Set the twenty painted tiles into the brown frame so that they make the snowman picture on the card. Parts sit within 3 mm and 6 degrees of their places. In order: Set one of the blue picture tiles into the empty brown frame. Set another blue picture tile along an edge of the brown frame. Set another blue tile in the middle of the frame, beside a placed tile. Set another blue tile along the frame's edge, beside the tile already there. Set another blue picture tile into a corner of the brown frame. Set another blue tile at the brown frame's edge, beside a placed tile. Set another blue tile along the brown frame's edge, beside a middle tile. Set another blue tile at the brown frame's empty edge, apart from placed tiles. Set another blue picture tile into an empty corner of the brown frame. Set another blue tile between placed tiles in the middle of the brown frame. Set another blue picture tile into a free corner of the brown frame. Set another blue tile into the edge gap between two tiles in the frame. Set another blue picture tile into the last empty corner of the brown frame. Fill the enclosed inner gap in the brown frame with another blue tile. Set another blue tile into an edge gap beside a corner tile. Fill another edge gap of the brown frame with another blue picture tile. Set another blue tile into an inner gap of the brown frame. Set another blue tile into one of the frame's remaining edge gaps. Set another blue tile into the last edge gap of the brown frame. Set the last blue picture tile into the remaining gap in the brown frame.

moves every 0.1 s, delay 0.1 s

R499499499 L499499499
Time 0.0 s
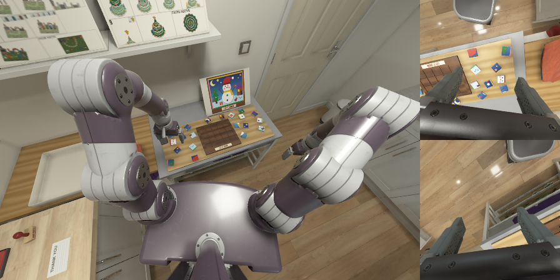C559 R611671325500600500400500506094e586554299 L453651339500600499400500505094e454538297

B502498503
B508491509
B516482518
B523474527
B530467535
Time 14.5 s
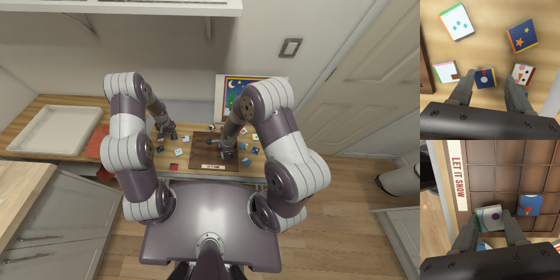C559 R516676330501600500494500600044e525555305 L434679363500600500402500519053e441564325

R472506493500509501500 L469505504
R486504496500505502500 L485504502500501501500
R495502498 L495501500
hold
hold
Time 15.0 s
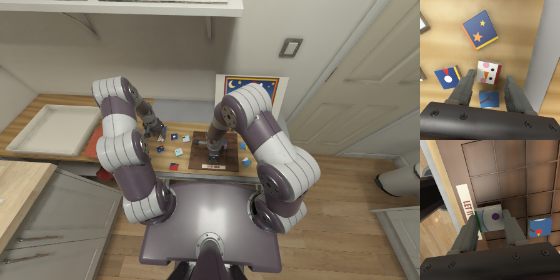C559 R505679328500600500506500600044e521557305 L423681364500600500402500521053e436567326

hold
hold
R501499500 L501499500
R502499500 L502499500
hold
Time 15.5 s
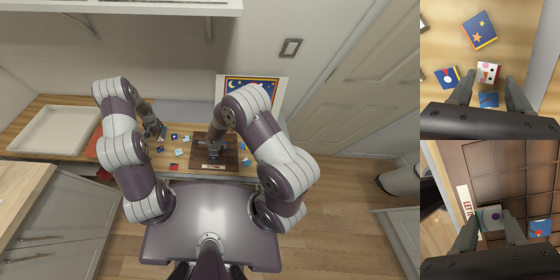C559 R505679328500600500506500600044e521557305 L423681364500600500402500521053e436567326

L502498499
R501500499
L501499499
L501500499
R502503499 L502505499
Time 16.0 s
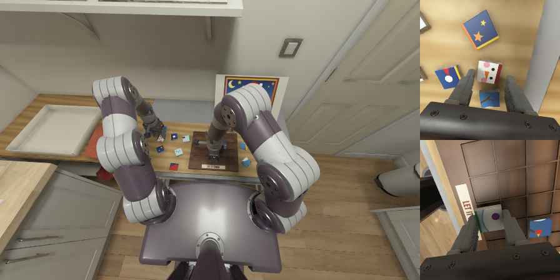C559 R505679328500600500506500600044e520557305 L423681364500600500402500521053e436567326

R502507499501501500500 L503509498500500501500
R502509500 L502511498
R501509499 L501510499
R501508498 L501507499
R501505499 L501503499
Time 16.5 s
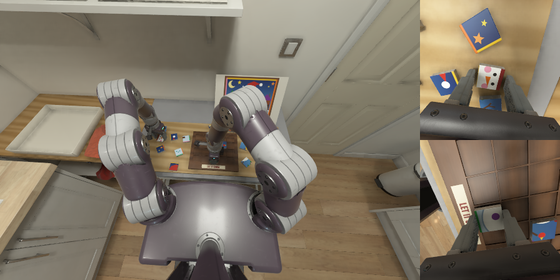C559 R505683328500600500507500600044e519561307 L424687364499600500402499521053e436571328

R501502499 L501501499
hold
hold
hold
R501500499500500500510 L500499499500500500485
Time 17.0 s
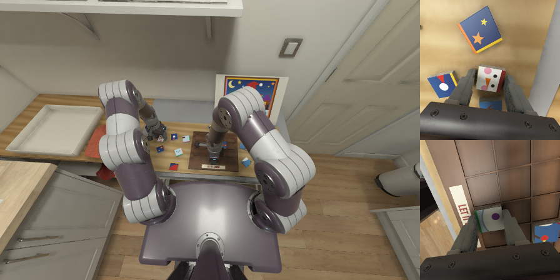C559 R505684328500600501507499600044e519561307 L424687364499600500402499521053e436571328

R501500499500500500509
hold
hold
R500497500 L501496499501500500492
R501494499 L501491499
R507490498500501500500 L507484498500503500500
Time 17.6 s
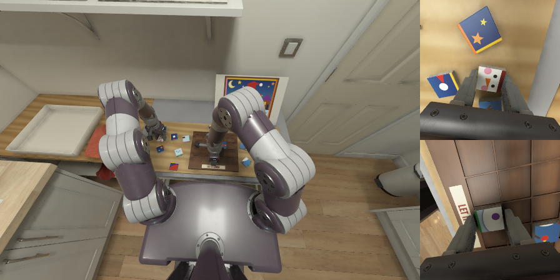C559 R505684328500600500507500600053e519560307 L424687364499600500402499521044e436570327

R518487498500503500500 L518479497500508500500
R534486498500507500500 L533479494499515500500
R549489497500511500500 L548482492499523500500
R558493496500513500500 L557488491500527500500
R562497496500513500500 L560495490500529500500
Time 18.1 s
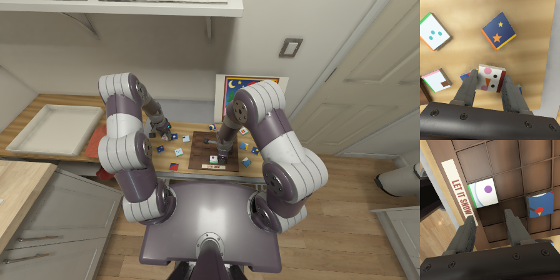C559 R523678328499600500520500598053e534554306 L440677362499600500412499547044e449561324

R562499496500513499500 L561499490499530499500
R562499496500513499500 L561500490499530499500
R563499495500513499500 L561499490500529499500
R563500496500514499500 L561499490500529499500
R563501496500514499500 L561500491500530499500
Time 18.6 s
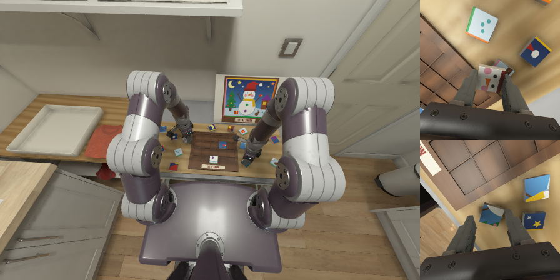C559 R553677326499600501541500591053e553553306 L470677357498600500445499584044e465559321

R563501496499514498500 L561502491499530499500
R559502495499513498500 L557504491499528499500
R553503497500511498500 L551506491500525499500
R540504497500508498500 L538505493500518499500
R523503498500505499500 L522504496500511499500
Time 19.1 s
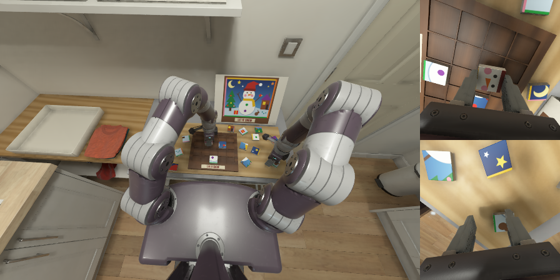C559 R585679325499600500562500579053e574555304 L500679353498600500496500600044e483563319

R510501499500502499500 L509503498500505499500
hold
L500499500500500499500
hold
hold
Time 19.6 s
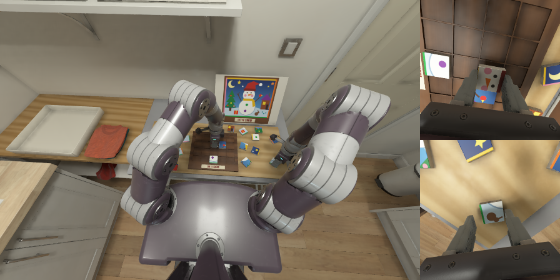C559 R592680324500600500565500576053e578557304 L507680352499600500506500600044e487565318

hold
hold
R498499500 L497500499
hold
L498499499
hold
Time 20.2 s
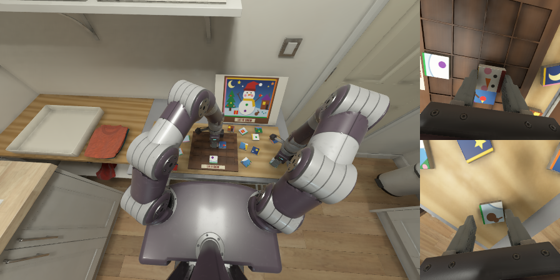C559 R591680325500600500565500576053e578557304 L506680352499600500506500600044e487565318

hold
R500498499500501500500 L500503499
R501499500 L500507498
R502505500 L499508498
R502511500 L499507499
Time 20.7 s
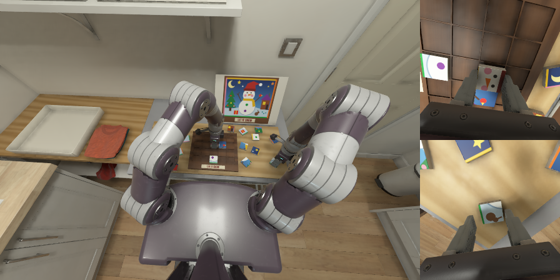C559 R592681325500600500566500575053e579558304 L506683352499600500506500600044e487567319

R501513500 L499506499
R499512499 L499504499
R499508499 L499502499
R499504499
L499499499500500501500
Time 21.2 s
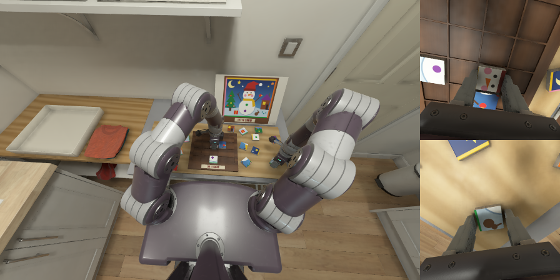C559 R593686325500600500566500575053e581562307 L506685352499600500506500600044e488568320

R499500499
hold
hold
R499499499500501500485 L499499499500500499510
L499499499500500499509
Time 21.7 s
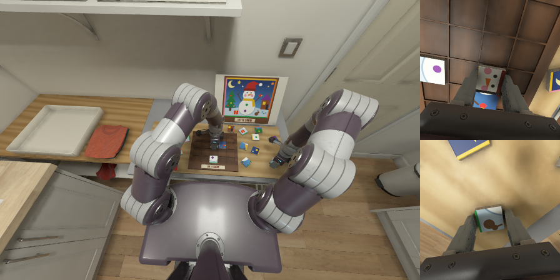C559 R593687325500600500566500575044e581563307 L506685352499600500506500600054e488568320

hold
hold
R499498500500499500492
R499493499 L499496499
R497488499 L498492499
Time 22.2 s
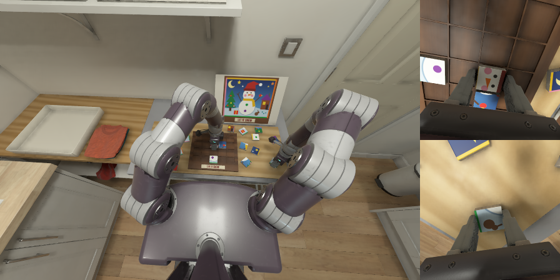C559 R592686325500600500566500575044e581563307 L506685352499600500506500600053e488568320

R487482499500498500500 L491488497500498500500
R474478501500494500500 L482485495500496500500
R457481501500489500500 L469487493500493500500
R443486501500486500500 L459491491500490500500
R437492501500484500500 L455494490500489500500
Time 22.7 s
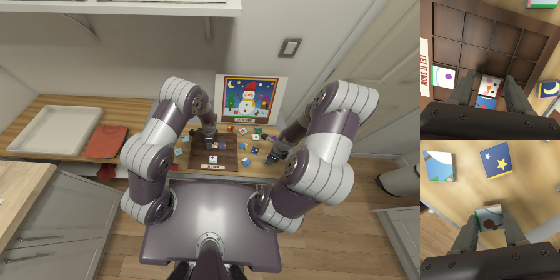C559 R575677326501600500554499584044e566553305 L494678349499600500495500600053e479560318

R435497501500484501500e477497501 L454498489500489500500e476489502
R434500502500484502500 L454499490500489501500
R434500502500484501500 L455500490500488501500
R435501501500484501500 L454502489500488500500
R436503501500484501500 L455503489500489500500
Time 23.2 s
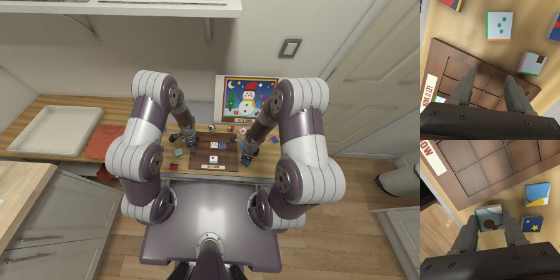C559 R544677327501600500529500596044e547553306 L472679344500600500476500597053e468557318

R441505501500485501500 L459505491501490501500
R451505501500488502500 L466506492500492501500
R467505501500492502500 L477505494500494501500
R483504500500496501500 L488504496500497501500
R494502500500498501500
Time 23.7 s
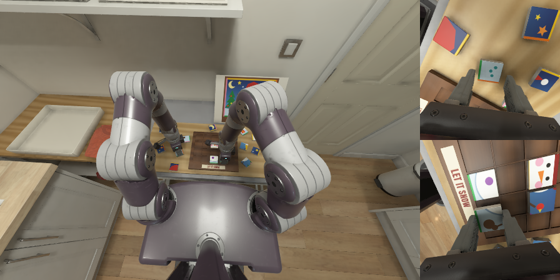C559 R519680328501600500508500600044e529556306 L455682340500600500462500592053e456557319

R499500499
hold
hold
hold
hold
R501500499
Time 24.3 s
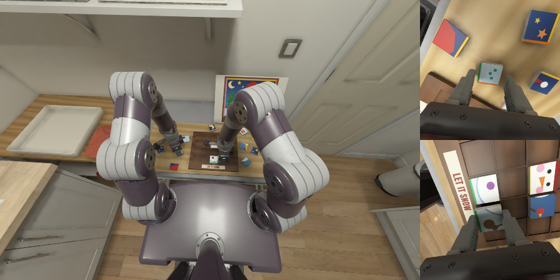C559 R517680328500600500507500600044e528557306 L454682340500600500461500592053e455558319

R502500499 L501499499
hold
hold
hold
R500503499 L501505499500499500500
R500507500501500501500 L502510499
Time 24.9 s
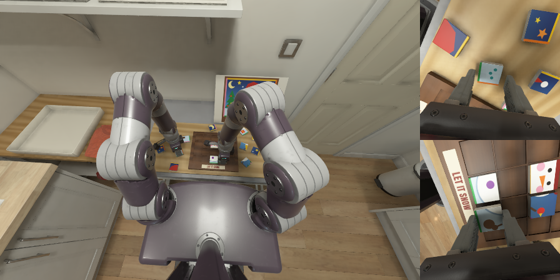C559 R518680328500600500507500600044e527557307 L454682340500600500461500592053e455559320

R500508500 L501511500500499500500
R501507499 L500509500
R500506499 L500506499
R500504499 L501503499
L501501499
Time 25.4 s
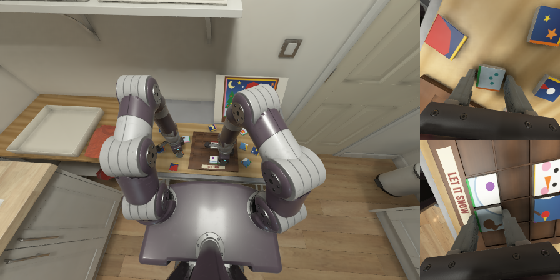C559 R518685328499600501507499600044e527561309 L455687340500600500460500592053e455562322

R501500499 L500500499
hold
hold
R500500499500500500510 L501499499500500500485
R500500499500500500509
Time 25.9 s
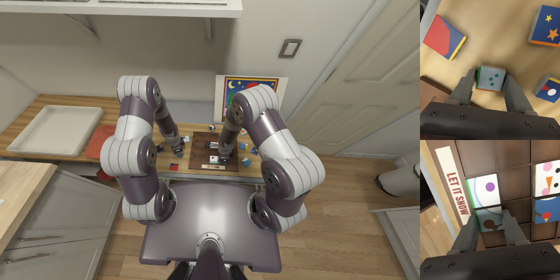C559 R518685328499600501507499600044e527561309 L455688340500600500460500592053e455563323

hold
hold
R501498499 L500498499
R501496499 L500494499500500500492
R503492500 L502489499
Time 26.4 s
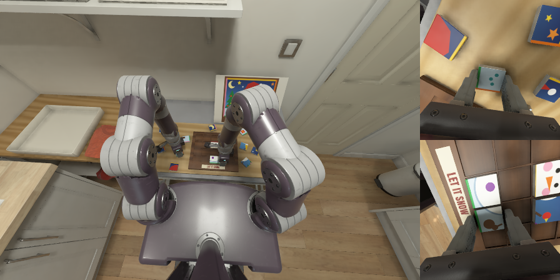C559 R518685328499600500507500600053e527561309 L455687340500600500460500592044e455562322

R511488504500498500500 L511483497500502500500
R523486509500496500500 L522478495500504500500
R540488515500494500500 L537481493500506500500
R553490521500493500500 L549486490500508500500
R559495523500492499500 L554492489500510500500
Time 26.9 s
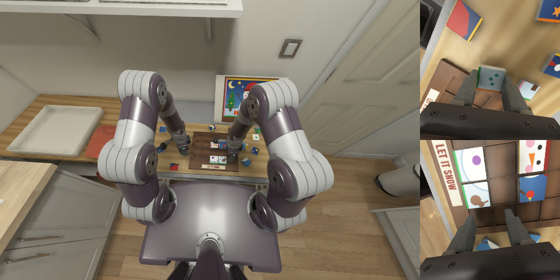C559 R531679333499600500500500600053e536556309 L467679338499600500467499594044e462555317

R560499524500491499500 L555497489500510499500
R561499525500491499500 L555500488499510498500
R561499524501491498500 L555500488499510499500
R561499524501491498500 L556499489500510499500
R561500524500491499500 L555500488500510499500
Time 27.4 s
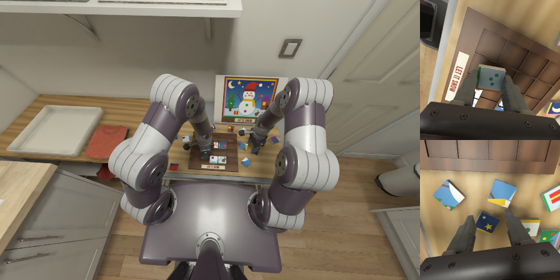C559 R564678347499600500483500599053e557558314 L496677332498600500485499599044e481555310

R561501524500491499500 L555501488499510499500
R559503524501491498500 L554503488499510498500
R554504522501492498500 L548505489500509498500
R545505519500493498500 L540506491500507499500
R530505512 L527505494500505499500
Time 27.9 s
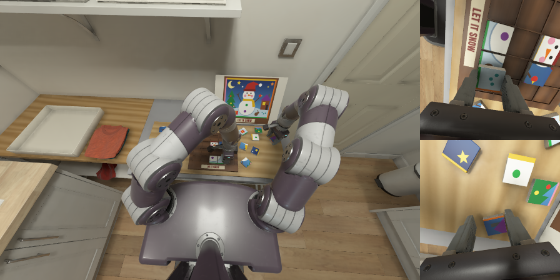C559 R597680361499600500466500594053e577570319 L525680326499600500504500600044e500562303

R515503506501498499500 L514503497500503499500
R505501502 L505502498
L500500498
hold
hold
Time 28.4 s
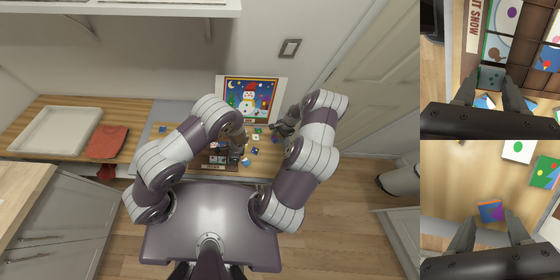C559 R601681362500600501464499593053e580572320 L529681326499600500506500600044e502563303

hold
hold
R498498500
R497498500 L498499500
hold
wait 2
